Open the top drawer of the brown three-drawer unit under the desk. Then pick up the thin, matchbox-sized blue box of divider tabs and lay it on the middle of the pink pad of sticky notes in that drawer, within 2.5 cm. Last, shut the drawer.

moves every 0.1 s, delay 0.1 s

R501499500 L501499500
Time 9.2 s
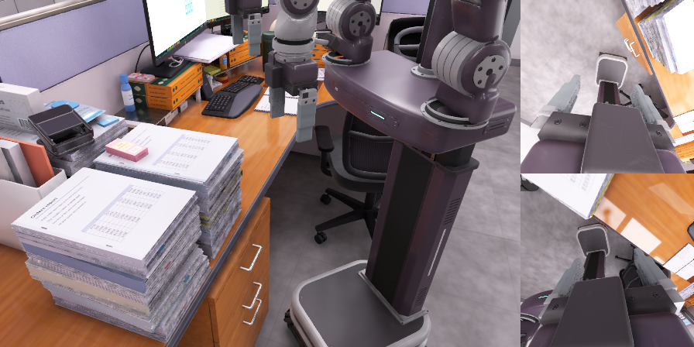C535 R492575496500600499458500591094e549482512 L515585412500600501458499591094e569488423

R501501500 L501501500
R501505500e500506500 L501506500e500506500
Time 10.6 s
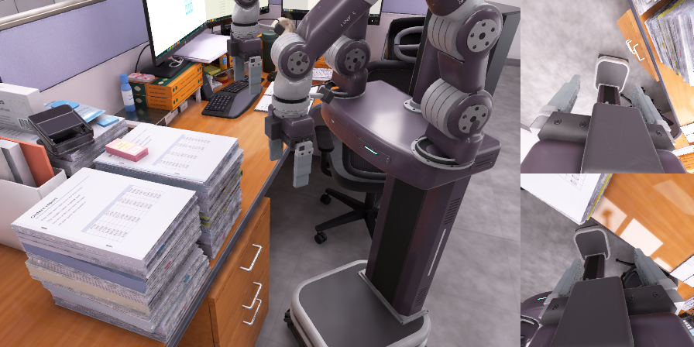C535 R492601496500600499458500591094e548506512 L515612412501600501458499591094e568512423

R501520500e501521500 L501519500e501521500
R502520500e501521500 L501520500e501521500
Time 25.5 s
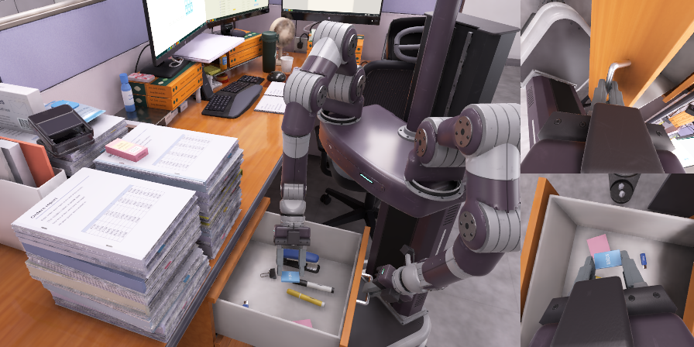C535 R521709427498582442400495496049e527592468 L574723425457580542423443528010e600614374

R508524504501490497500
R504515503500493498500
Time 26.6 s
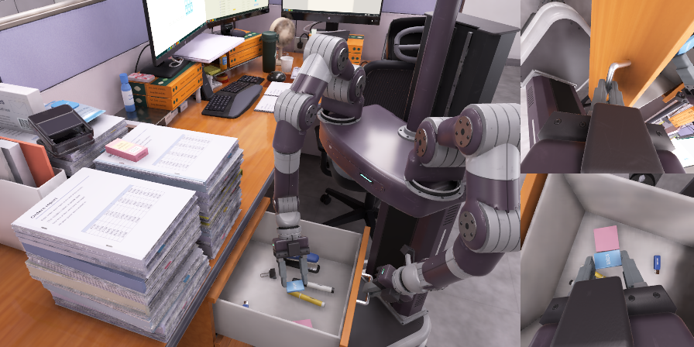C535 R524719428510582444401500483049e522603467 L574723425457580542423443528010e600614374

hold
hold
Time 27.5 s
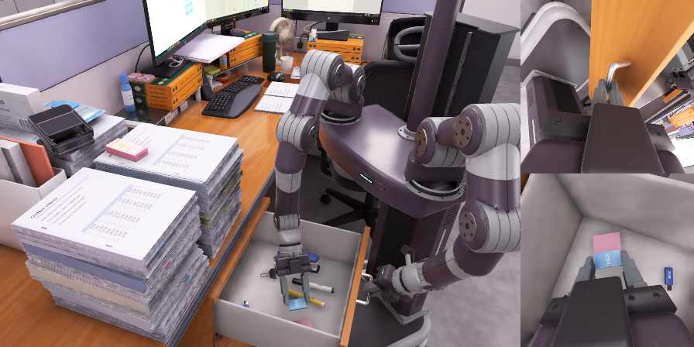C535 R525731420512578438402500482049e524619464 L574723425457580542423443528010e600613374

R505527485495500500500
R503521488
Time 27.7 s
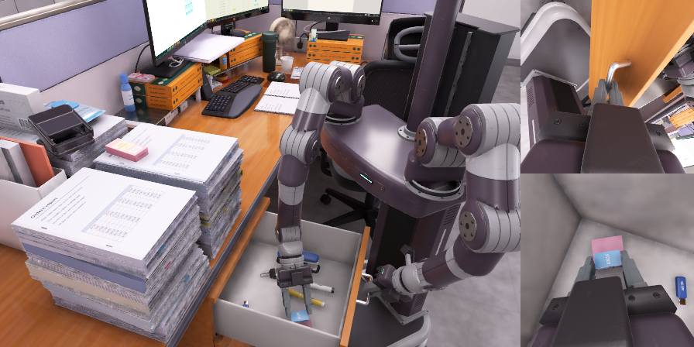C535 R527738416511575435401500483049e526627464 L574723425457580542423443528010e600613374

R502515492
R502509496
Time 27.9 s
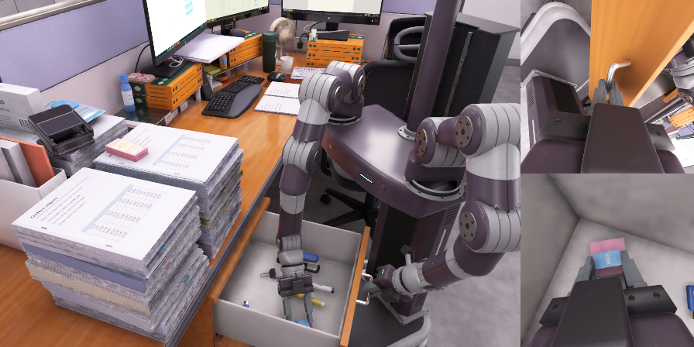C535 R527743413512573433402500482049e528634464 L574723425457580542423443528010e600613374

R501506498
hold
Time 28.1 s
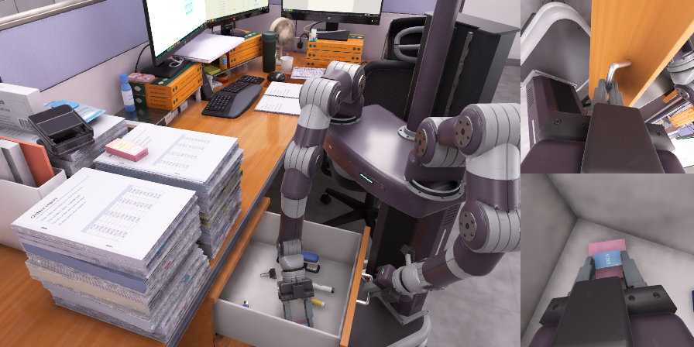C535 R528746411512574433402500483049e529636464 L574723425457580542423443528010e600613374

R500501501500501500511
hold
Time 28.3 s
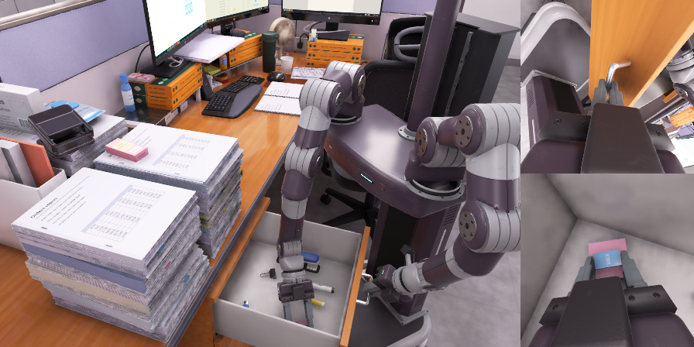C535 R528746411512573433402500482049e529637464 L574723425457580542423443528010e600614374

hold
hold
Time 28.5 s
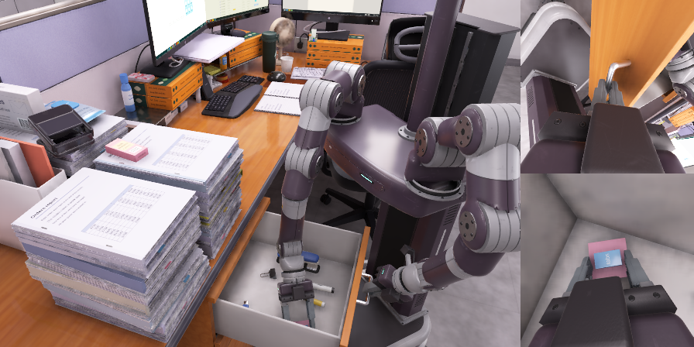C535 R528746411511573432401500483060e529637464 L574723425457580542423443528010e600614374

hold
R500496503
R500491506
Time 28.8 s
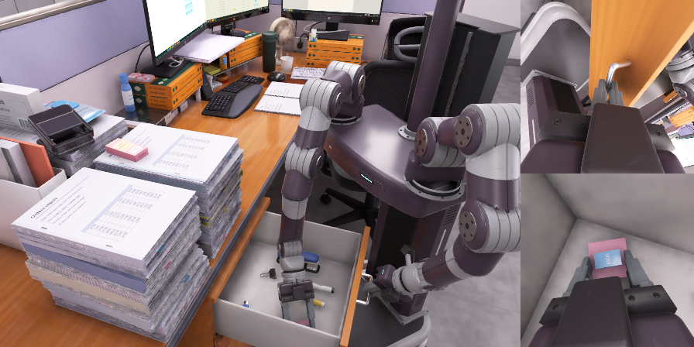C535 R528746411511573433401500483060e529637464 L574723425457580542423443528010e600614374

R498482513
R497474521
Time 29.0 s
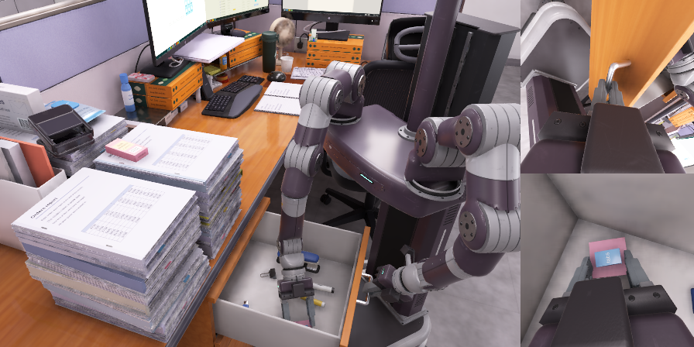C535 R528744413511573433401500483060e528635464 L574723425457580543423443528010e600614374

R495468527
R495467531
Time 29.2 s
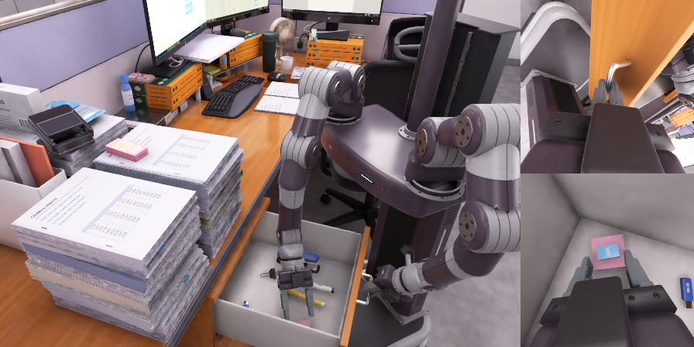C535 R527738418511573433401499484060e526630465 L574723425457580543423443528010e600614374

R495467532500499499500
R495469531
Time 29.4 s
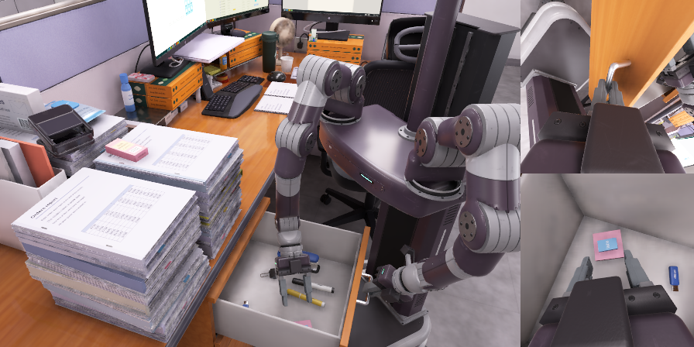C535 R525731425511573433401499484060e523622467 L574723425457580543423443528010e600614374

R496476524
R498484516
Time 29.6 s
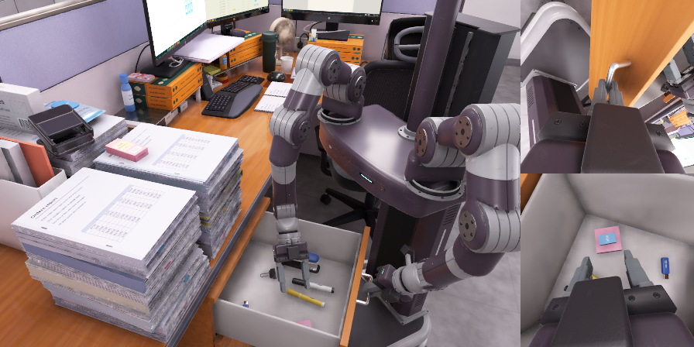C535 R524725431511574433401500483060e520615471 L574723425457580543423443528010e600614374

R499492508
R500496503
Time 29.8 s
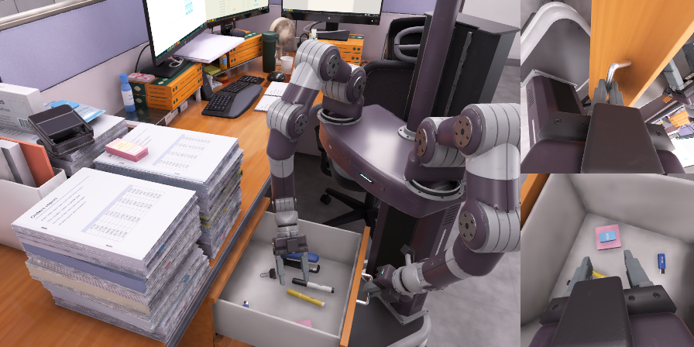C535 R524722433511574433401500483060e518612473 L574723425457580542423443528010e600614374

hold
hold
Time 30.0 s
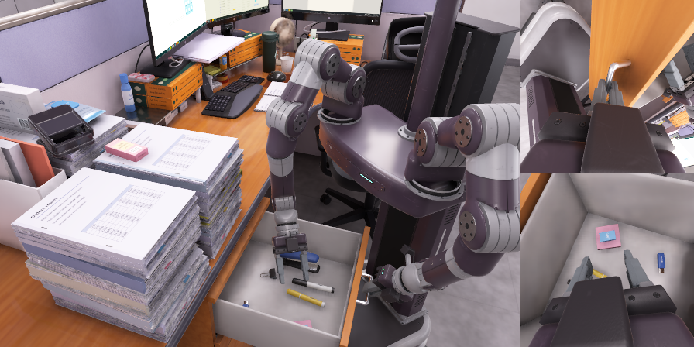C535 R524722434512573433401500483060e517611474 L574723425457580543423443528010e600614374

R499495504 L495498507
R498490509 L488498509
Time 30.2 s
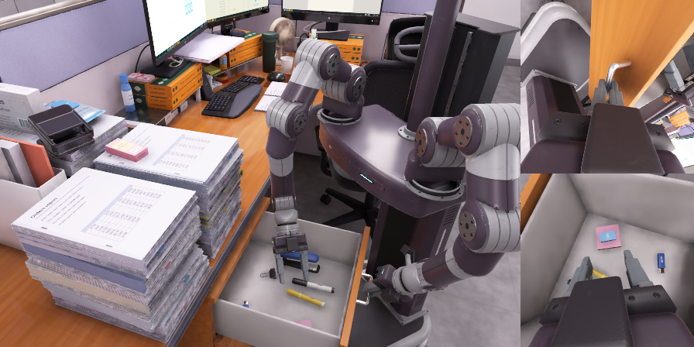C535 R524721434512573433401500483060e517611474 L574723425457580542423443528010e600614374

R497482516501499500500 L478498513
R495475522502499501500 L469498516
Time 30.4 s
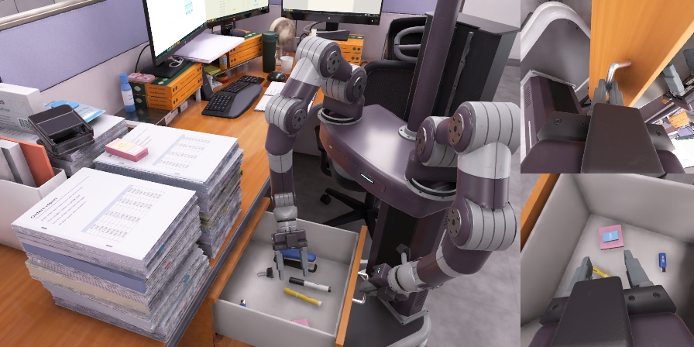C535 R523719436512574433401500483060e517609475 L571723426457580542423443528010e595613375

R493469527503499501500 L461499519501501500500
R494465532504498501500 L457499520
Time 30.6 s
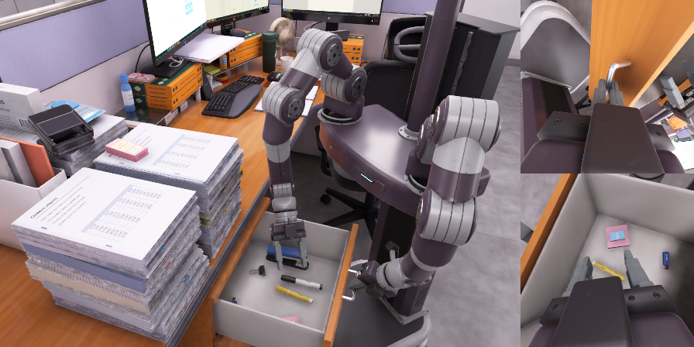C535 R522713441511575435402499482060e515603478 L563723429457580542423443528010e582613380

R494463536504497501500 L455499520
R495463538503497501500 L455500519500501500500
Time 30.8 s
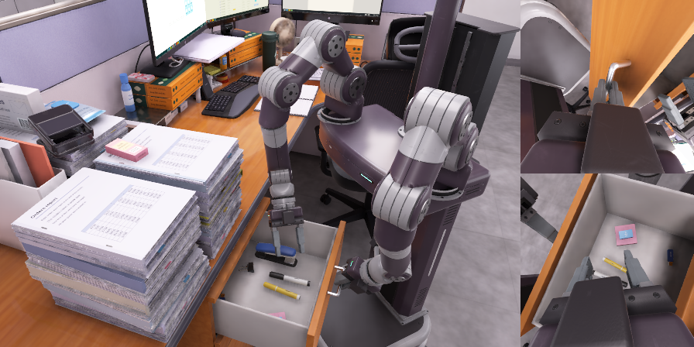C535 R521705448511577437402499481060e513595483 L553723433457579543423443528010e565612389

R496465539503496501500 L455500519
R498466539504496501500 L455500519
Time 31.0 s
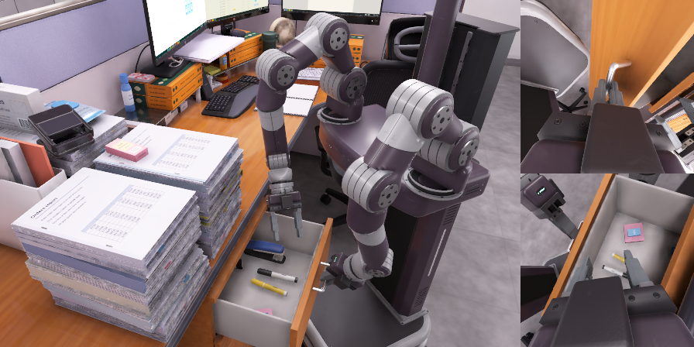C535 R520697457512579439402498479060e511586489 L543722437457579543423443528010e554611401

R500466538504495502500 L455500518
R503466538504494502500e510462533 L454500518e490498518
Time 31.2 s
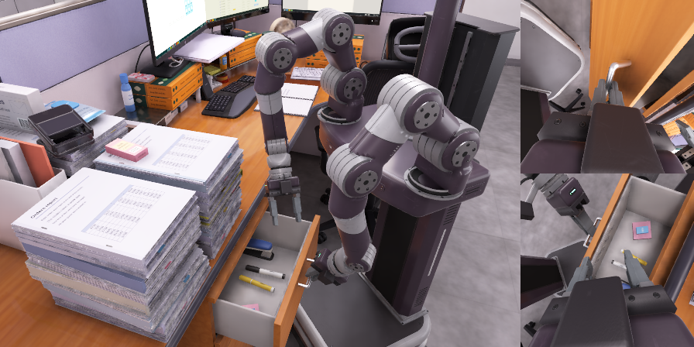C535 R520690465512581442403498476060e510578497 L533722441457579543423443527010e547610410

R506470534503494502500 L454500518
R507475528503495502500 L454500517499500500500
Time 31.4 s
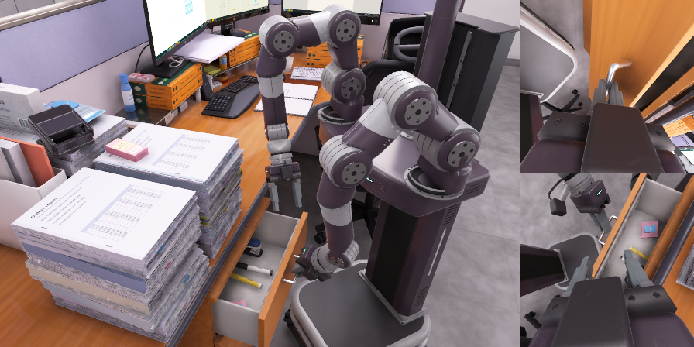C535 R521683473513582444404496472060e512569504 L523722445457579544423442527010e544609417

R505482519503496501500 L455501516
R504488512502497501500 L455501516e478501519
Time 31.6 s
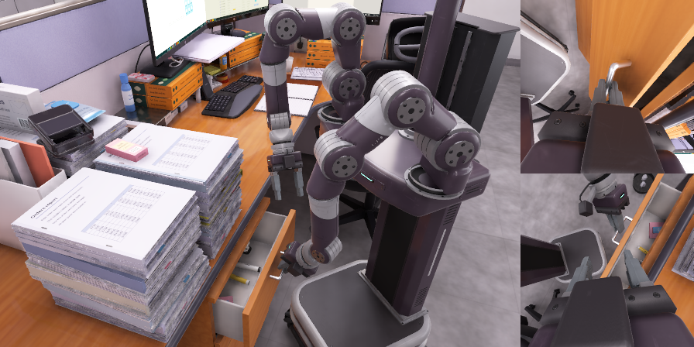C535 R522678478513583446405495469060e515563509 L513722449457579544423443527010e541608422

R502495506 L460501514
L467501511
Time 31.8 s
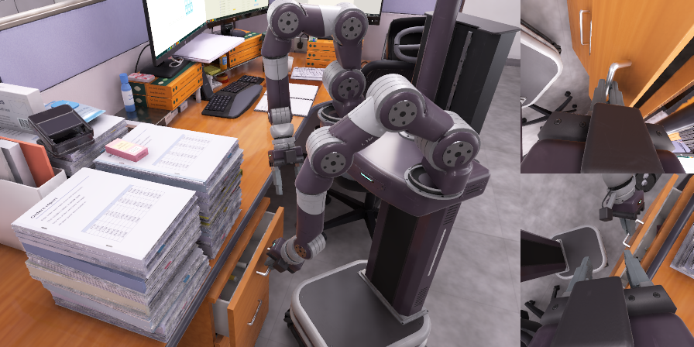C535 R523676480513584448406495468060e517560511 L503722453457579544423443527010e537609426

L474501508498500501500
L482501505
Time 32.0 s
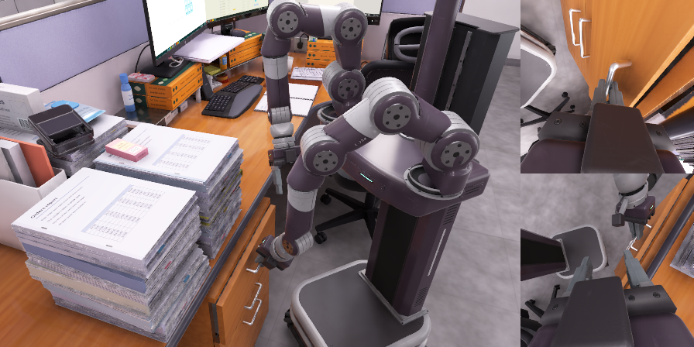C535 R523676481513584448406495467060e517559511 L497722455458579545423443527010e534609429

L489501503
R501499500 L493501501
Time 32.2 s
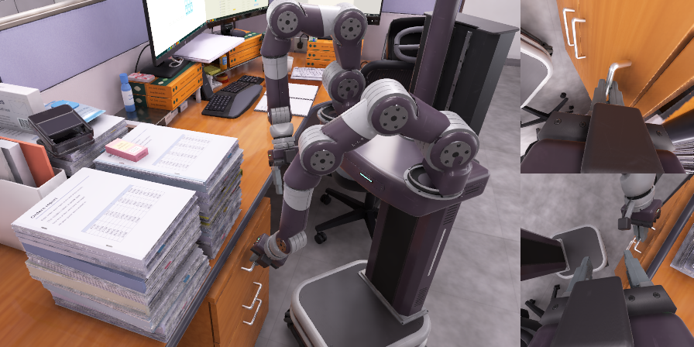C535 R523677481514584448406495467060e517559511 L494722456458579545423443527010e533609430

L495501501
L495501501499500501514
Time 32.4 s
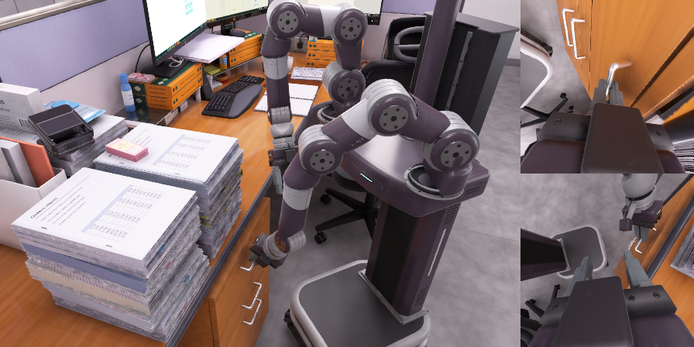C535 R523676481514584448406495467060e517559511 L494722456458579544423443528010e533610430

hold
hold
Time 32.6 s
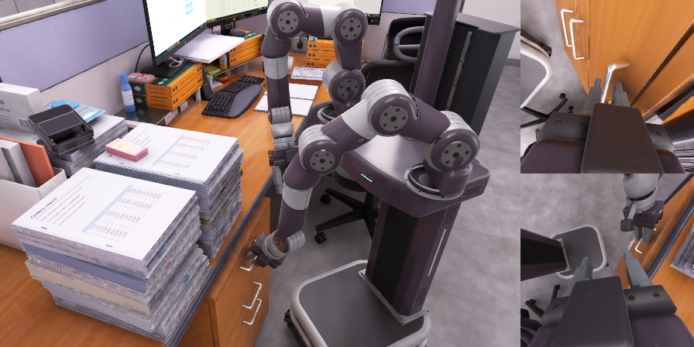C535 R523676481514584448406495467060e517559511 L493722456457579544423443528024e532610430

hold
L498500500
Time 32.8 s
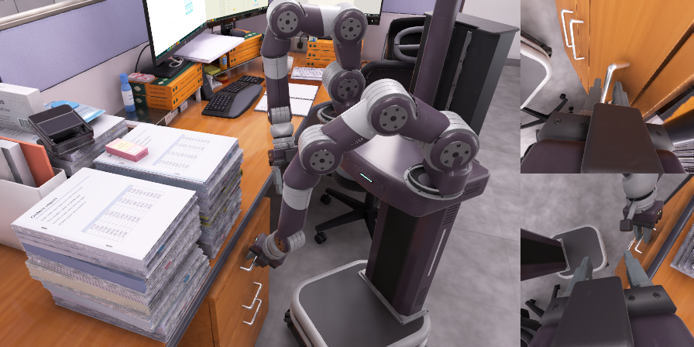C535 R523676481514584448406495467060e517559511 L493722456457579544423442528024e533610430

L500497498
L503492496500500500540
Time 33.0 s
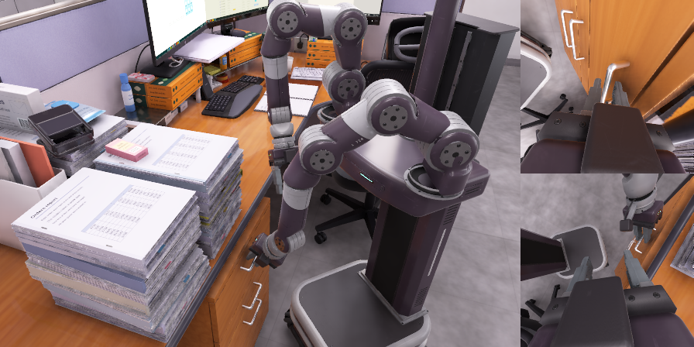C535 R523676481514584448406495467060e517559511 L493722456457579544423443528024e533610430

L509483491500500500540
L514476487500500500539
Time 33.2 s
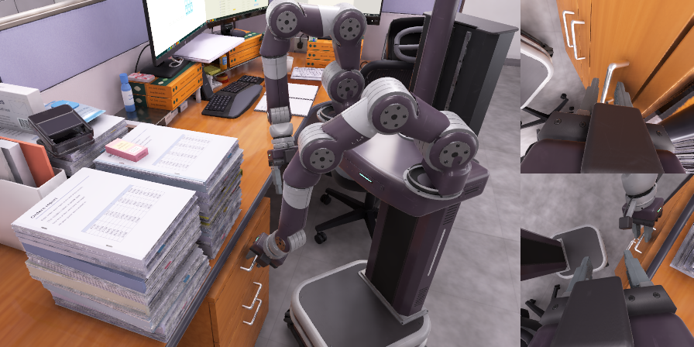C535 R523677481514584448406495467060e517559512 L495721455458580544422444528046e533608430

L513468485500500502500
L521473484
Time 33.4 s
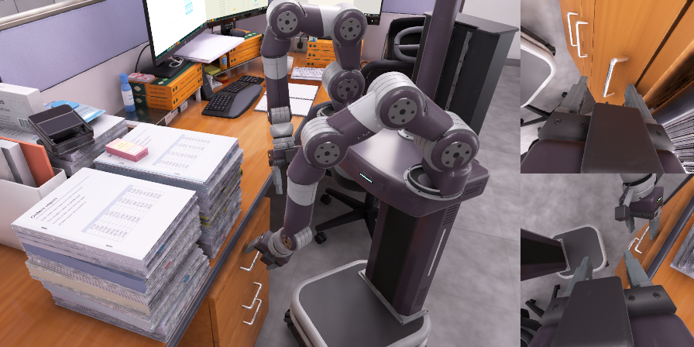C535 R523676481514584448406495467060e517559511 L497715452457579543423443528070e534603428

L521481487
L515487491
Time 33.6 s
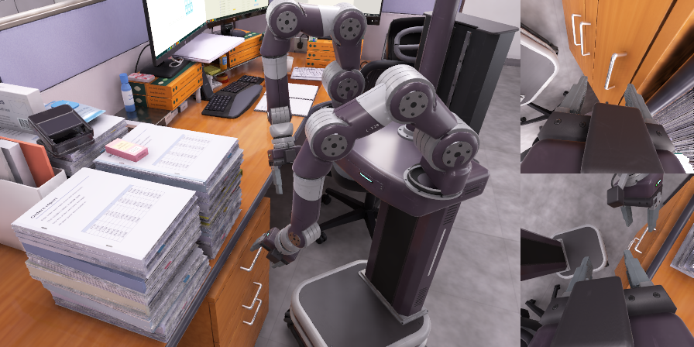C535 R523676481514584448406495467060e517559512 L502710448457579543423443528070e536597425

L509494495
hold
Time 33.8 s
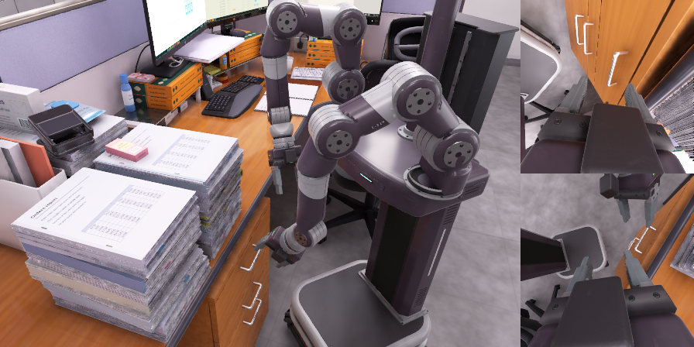C535 R523676481514584448406495467060e517559512 L504708447457579543423443528070e537594423

hold
hold
hold
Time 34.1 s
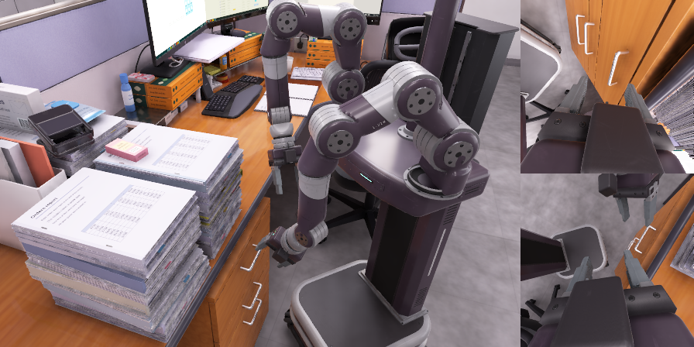C535 R523676481514584448406495467060e517559511 L505708447457579543423443528070e538594422

L501499500
R501500499 L502498500
hold
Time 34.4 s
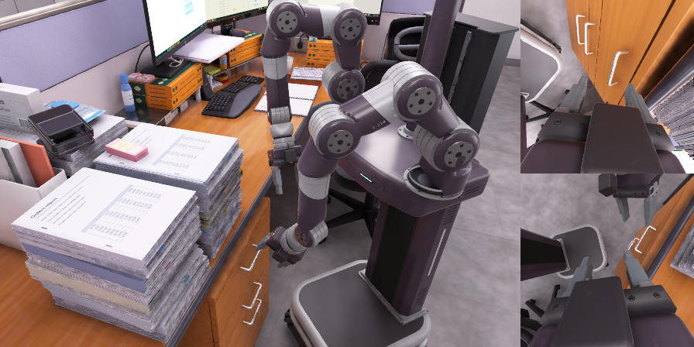C535 R523676481514584448406495467060e517559511 L505708447457579543423443528070e538594422

hold
hold
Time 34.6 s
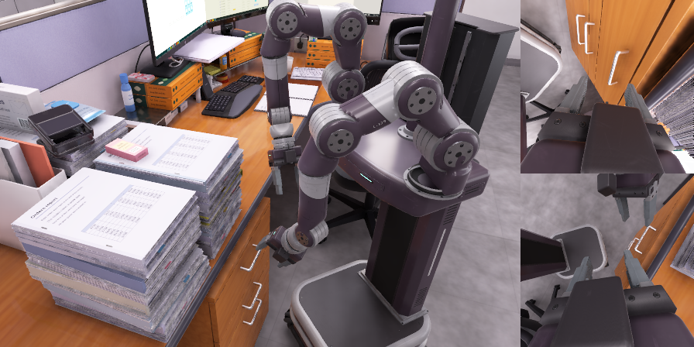C535 R523677480514584448406495467060e517560511 L505707447457579543423443528070e538593422

hold
R501499500
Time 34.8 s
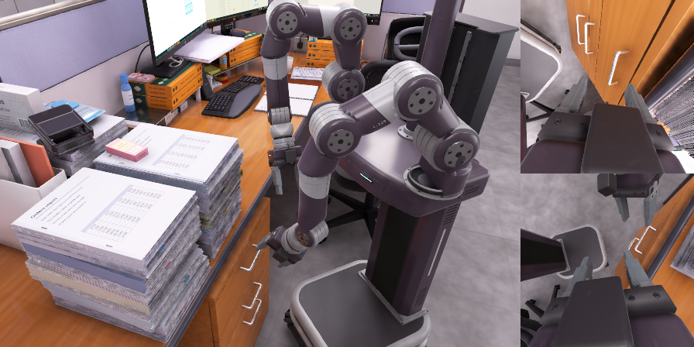C535 R523677480514584448406495467060e517560511 L505707447457579543423443528070e538593422

hold
hold
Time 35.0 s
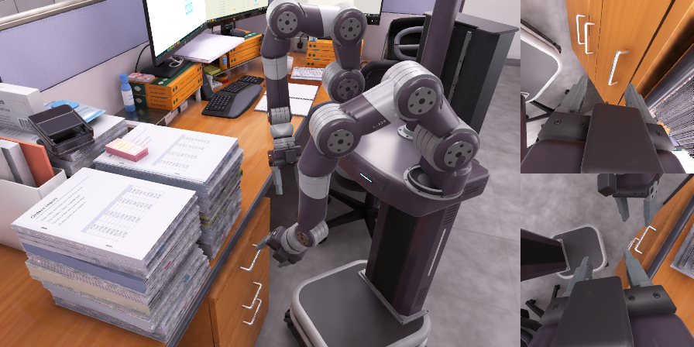C535 R523677480514584448406495467060e517559511 L505707447457579543423443528070e538593422

hold
hold
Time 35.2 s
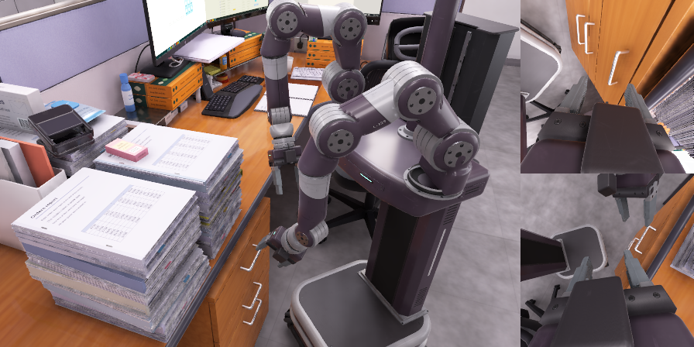C535 R523677480514584448406495467060e517559511 L505707447457579543423443528070e538593422

done
